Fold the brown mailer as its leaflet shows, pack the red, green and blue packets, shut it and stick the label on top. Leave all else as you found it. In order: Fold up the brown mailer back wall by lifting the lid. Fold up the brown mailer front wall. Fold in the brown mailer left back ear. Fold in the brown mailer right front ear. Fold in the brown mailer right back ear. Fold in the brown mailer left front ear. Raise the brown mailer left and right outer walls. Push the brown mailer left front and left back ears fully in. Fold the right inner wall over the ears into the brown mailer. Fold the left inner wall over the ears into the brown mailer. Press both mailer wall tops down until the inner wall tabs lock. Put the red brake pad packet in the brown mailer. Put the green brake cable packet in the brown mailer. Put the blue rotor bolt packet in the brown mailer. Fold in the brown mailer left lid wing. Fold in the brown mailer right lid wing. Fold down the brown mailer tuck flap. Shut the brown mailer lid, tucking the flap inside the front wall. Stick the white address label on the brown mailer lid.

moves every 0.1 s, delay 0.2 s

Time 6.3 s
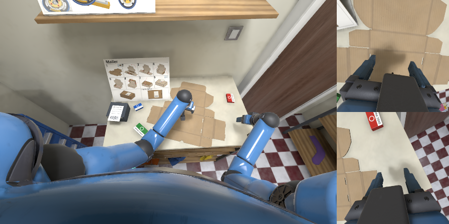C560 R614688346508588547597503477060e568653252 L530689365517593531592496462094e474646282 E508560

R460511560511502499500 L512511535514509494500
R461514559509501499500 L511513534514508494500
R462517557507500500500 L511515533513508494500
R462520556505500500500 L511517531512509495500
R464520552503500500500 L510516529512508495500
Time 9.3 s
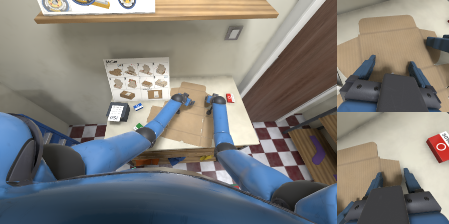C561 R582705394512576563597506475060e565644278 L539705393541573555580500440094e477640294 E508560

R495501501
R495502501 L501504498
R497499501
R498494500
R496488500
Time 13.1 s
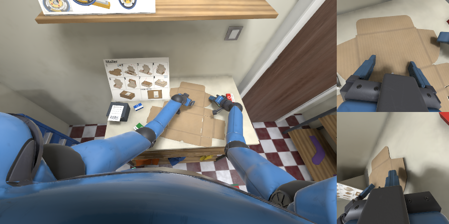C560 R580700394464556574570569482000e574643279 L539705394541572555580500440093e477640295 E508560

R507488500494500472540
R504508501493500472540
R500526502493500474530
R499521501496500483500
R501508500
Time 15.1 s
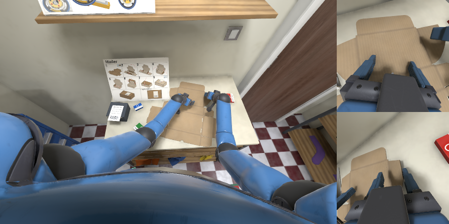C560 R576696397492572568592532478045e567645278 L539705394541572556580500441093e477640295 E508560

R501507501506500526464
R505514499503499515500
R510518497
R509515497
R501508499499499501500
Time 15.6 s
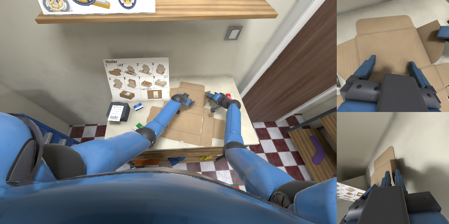C560 R578698396463555575569570483006e575642280 L539705394541572556580500441093e477640295 E508560

hold
hold
L494491494499503502500
L484476489498507503500
L468473482498515506500
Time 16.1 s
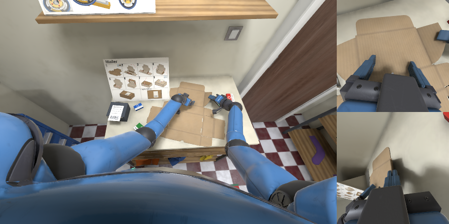C560 R579700396462554575568571484002e576641281 L539705394541573555580500440094e476641293 E508560

L454483471497524508500
L445490464496531510500
L440495461496535511500
L439502460495538512500
L439509461494540512500
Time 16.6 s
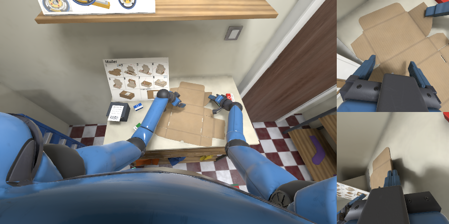C560 R579700396461554575568571484002e576641281 L516694379548581533549506413094e461649283 E508560

L443516465494539512500
L451523470495535511500
L467528480497523507500
R499505499499499499500 L484528489498512504500
R498499497502499498500 L494519495
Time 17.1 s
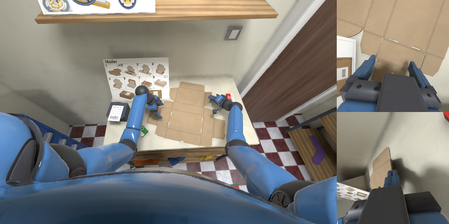C560 R579700396461553575568572484002e576641281 L486702361539592495483502401094e455649283 E508560

R498492496507498498500
R498482493514495499500
R498474489519492500500
R497470482523488500500
R496468476525483500500
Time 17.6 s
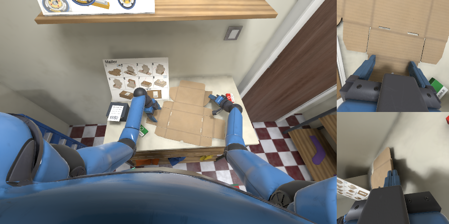C560 R578694394460542582569572496002e574645274 L483706360537593491476500403094e454649284 E508560

R495470471524477498500
R494472467522472495500
R493476462519469488500
R491482458518468482500
R490488456516469475500 L500508499
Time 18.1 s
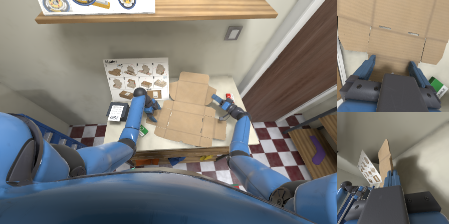C560 R576677380432509573563559550002e579645271 L483706360537593491475500403094e454649284 E508560

R489495455514472470500
R490502456515477467500
R490506460516481469500
R493506475510488481500
R496505492502495493500
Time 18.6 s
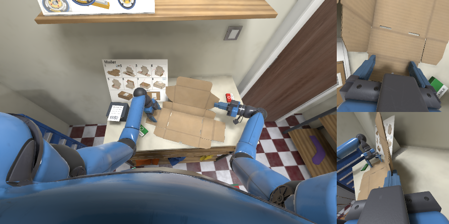C560 R572671357415532542546506588003e577648264 L482706360536593491475500403094e454649285 E508560

R498505500
hold
R497505498499498497500
R494510486509492490500
R492515474520484482500
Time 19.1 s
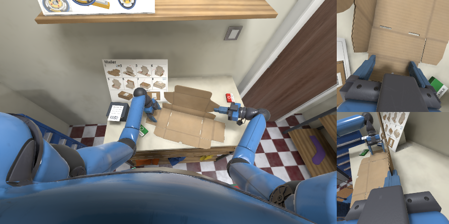C560 R571672352416538539540495591002e576649263 L482706360536593491475500403094e454649285 E508560

R490520470524479477500
R490523473524479474500
R490527479521481474500
R492528485518485475500
R494523491514490480500
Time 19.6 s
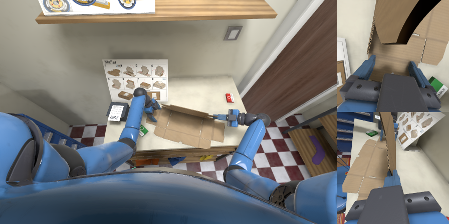C560 R568677339420550532502448585003e570653254 L483706361536593491476501403094e455649286 E508560

R496518496510494485500
R498515500503498490500
R499511504497501496500
R502503512488507506500
R505494521478513515500
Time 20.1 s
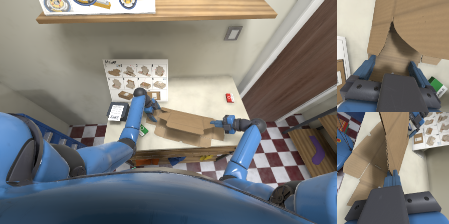C560 R566682334429561534475432569004e565654248 L483706361536593492477500403093e455649286 E508560

R508487531469518520500
R510483540463520521500
R511486547461519518500
R510491550461517514500
R508498543467512509500
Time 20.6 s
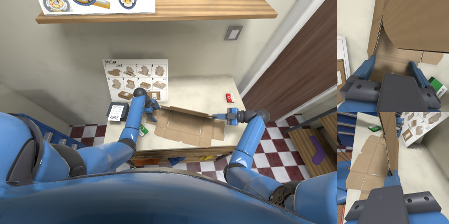C560 R570674347418551527514472595002e578648267 L482706360536593492477500403094e455649285 E508560

R506503533476508506500
R504505524483506504500
R502504519487504503500
R502504517489503502500
R502504516490503502540
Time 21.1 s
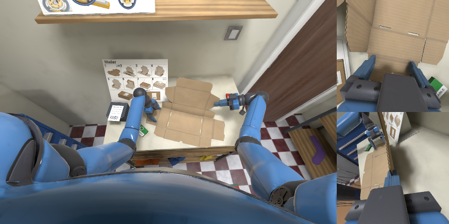C560 R574674364415550515530523593002e587634287 L482706360536593492477500403094e454649284 E508560

R501503511494503502540
R500502506499502501540
R500501503501502500540
R500502502501502500540
R501502501500501501528
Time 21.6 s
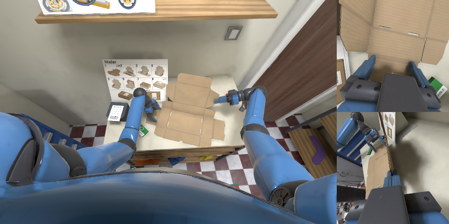C560 R575674369414550511531534589019e589628293 L482706360536593492477500403094e454649284 E508560

hold
R501501501500500500500
R501502501
hold
hold
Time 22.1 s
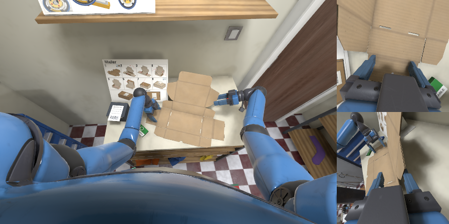C560 R575674369414550512532534588054e589628293 L482706360536593492477500403094e455649284 E508560

R514495492500500499497 L504491498500499500500
R524489483501499497492 L508476498500496501500
R517493477502500495500 L513475498500490501500
R504501473503500495486 L516485496499486501496
R496505472504500495500 L518490495499484501500
R495506473503500495493 L518492496499483502493
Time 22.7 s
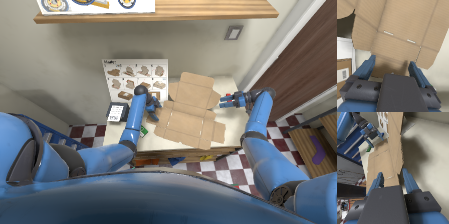C561 R581671359418555513534530589042e588636283 L487698358536593496491499400094e455650281 E508560

R494508473503501494500 L521495496499481502500
R493509473504501494495 L524497497499478502500
R493509472505501494500 L525498496498477502497
R493509470505501494488 L527498495498475503492
R490512460505501491500 L536499495498468504500
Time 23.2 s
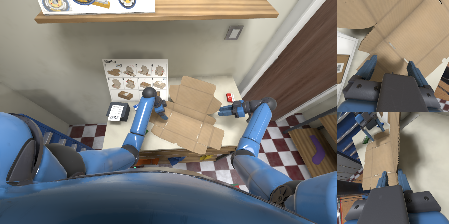C561 R577675345425564519539518590030e579647266 L499695357532595507529497404084e459651276 E508560

R486514450505500489492 L545502497497461505496
R480515449503497488500 L549507502496459505500
R475515455500495486500 L550512506496461505495
R466515464494494485500 L550516508496462505500
R459515471490494484497 L547516509496465505500
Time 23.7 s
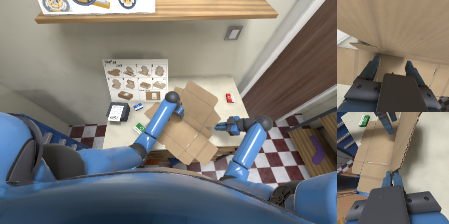C560 R568681321441577522539503592009e562655242 L522697358513598516584498446070e472647281 E508560

R455514474491496482500 L529511505497479503500
R456513476494499481495 L510503501499493500500
R465511480497500484500
R475510485499500488500
R481510489499501490500
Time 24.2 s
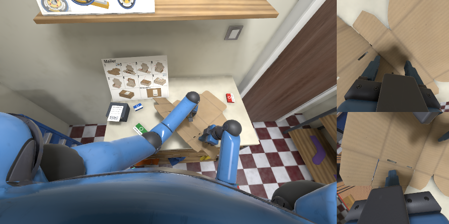C561 R545688307469595508536504593000e557654224 L535701360503599515597500476070e483640288 E508560

R483514491498501489500 L501502500
R487529493495500484500
R491540496493500480500
R496527498495500487500
R499508499498500496500
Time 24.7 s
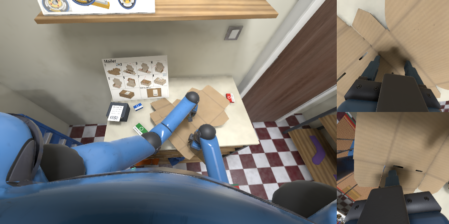C561 R536701303498600501537500593000e561654225 L535701360504599515597500476070e483640288 E508560

hold
hold
R502501499
hold
R501501498
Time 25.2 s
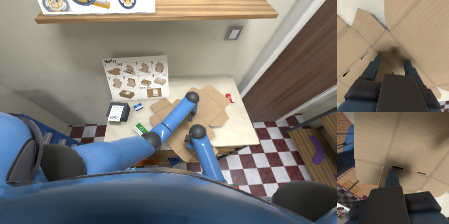C560 R536703303502600499537500593000e561654227 L535701360504599515597500476070e483640289 E508560

hold
hold
hold
R501486499 L498483497
R501472499 L495465494
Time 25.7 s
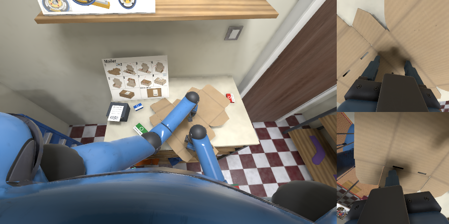C560 R536703303501600499537500593000e561654226 L535701360504599515597500476070e483640288 E508560

R501467499502500501500 L493459493
R501467498505500501500 L493459492
R501467498508500502500 L494459492
R501471499509500503500 L495462493
R502483499506500502500 L497477496
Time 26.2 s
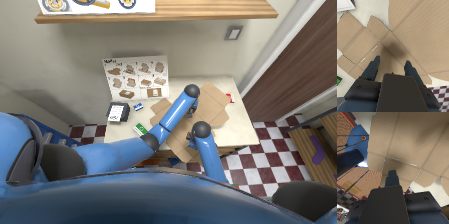C560 R536685303499600507537494593000e561654226 L532680357504599516597499476070e481642287 E508560

R502495499 L499493498
hold
hold
hold
hold
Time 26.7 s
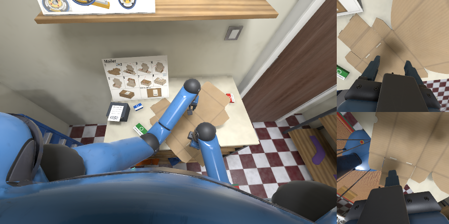C561 R536680303498599512537490592000e562654225 L530674356504599515597500476070e481642287 E508560

L501500498
hold
hold
hold
R511500502501503504510
R522499505502506508511
